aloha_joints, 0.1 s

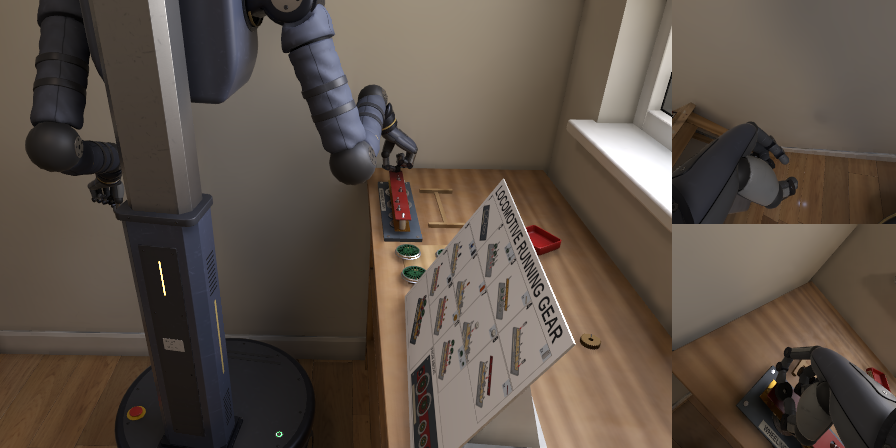R joints -13 22 9 112 -3 -89 66, 369 -422 812, -6 12 -99, 38 -92 -14, 3, tips 7 34 106, 29 59 108, 6 45 70, -10 42 62, -22 41 56. L joints -46 -8 11 114 -27 -39 50, 204 317 706, 0 0 -100, -70 -72 0, 10, tips 15 -29 124, 15 -64 126, 6 -44 74, -10 -40 66, -22 -39 59. Torso joints 781. Base. Camera -1017 -492 1418, 86 14 -49, 17 -99 1
[-0.794, -0.139, 0.194, 1.985, -0.471, -0.680, 0.870, 0.10, 0.015, -0.029, 0.124, 0.015, -0.064, 0.126, 0.006, -0.044, 0.074, -0.010, -0.040, 0.066, -0.022, -0.039, 0.059, -0.232, 0.387, 0.151, 1.962, -0.056, -1.561, 1.149, 0.03, 0.007, 0.034, 0.106, 0.029, 0.059, 0.108, 0.006, 0.045, 0.070, -0.010, 0.042, 0.062, -0.022, 0.041, 0.056, 0.781, 0.000, 0.000, 0.000]

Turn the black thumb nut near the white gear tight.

[-0.794, -0.140, 0.194, 1.985, -0.471, -0.680, 0.870, 0.10, 0.015, -0.029, 0.124, 0.015, -0.064, 0.125, 0.006, -0.044, 0.074, -0.010, -0.040, 0.066, -0.021, -0.039, 0.059, -0.232, 0.387, 0.151, 1.961, -0.056, -1.561, 1.149, 0.00, 0.013, 0.039, 0.104, 0.024, 0.053, 0.106, 0.006, 0.045, 0.069, -0.010, 0.042, 0.063, -0.021, 0.041, 0.055, 0.781, 0.000, 0.000, 0.000]
